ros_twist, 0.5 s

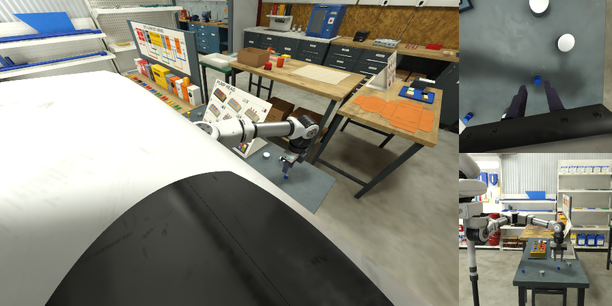R 708 209 75, 1 1 -100, 100 1 1, 34. Base. Head 48 46. Camera 224 60 612, 47 52 -71, 75 -67 0

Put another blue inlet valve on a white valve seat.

twist: {linear: {x: 0.007, y: -0.014, z: -0.031}, angular: {x: 0.00, y: 0.00, z: 0.00}}
gripper: {position: 0.034}
cmd_vel: {linear: {x: 0.000, y: 0.000}, angular: {z: 0.000}}
head: {pan: 0.00, tilt: 0.00}
